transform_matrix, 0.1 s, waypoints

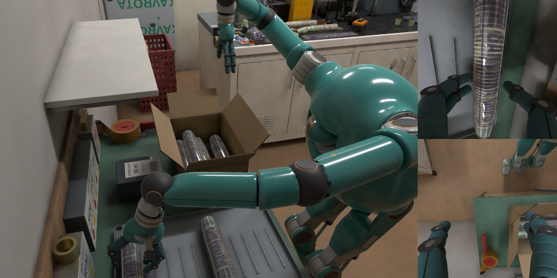R 355 -383 283, 0 -2 -100, 0 100 -2, 126, tips 0 -75 146, 12 74 147, -12 74 147. L 762 243 49, 35 1 -94, 94 1 35, 56, tips 0 37 145, 12 -36 146, -12 -36 147. Base. Camera 699 753 727, -20 -81 -56, -97 24 0
right matrix: -1.000 -0.004 -0.004 0.355 -0.004 1.000 -0.020 -0.383 0.004 -0.020 -1.000 0.283; gripper: 0.126; thumb: 0.000 -0.075 0.146; index: 0.012 0.074 0.147; middle: -0.012 0.074 0.147
left matrix: -0.009 0.938 0.348 0.762 1.000 0.007 0.006 0.243 0.003 0.348 -0.938 0.049; gripper: 0.056; thumb: 0.000 0.037 0.145; index: 0.012 -0.036 0.146; middle: -0.012 -0.036 0.147
base: 0.000 0.000 0.000

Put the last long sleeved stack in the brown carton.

left matrix: -0.001 0.938 0.347 0.768 1.000 0.000 0.005 0.243 0.004 0.347 -0.938 0.034; gripper: 0.055
